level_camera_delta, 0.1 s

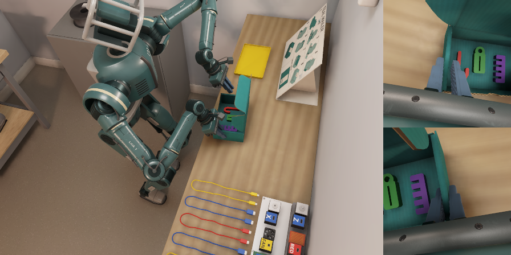R 36 1158 777, 54 83 -12, -21 0 -98, 9. L 80 1096 987, 53 83 -19, -30 -2 -95, 14. Base. Camera 1198, -7 81 58, 100 9 0

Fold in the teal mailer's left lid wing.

R500500501500500500491 L515490514495529507500 B500500500
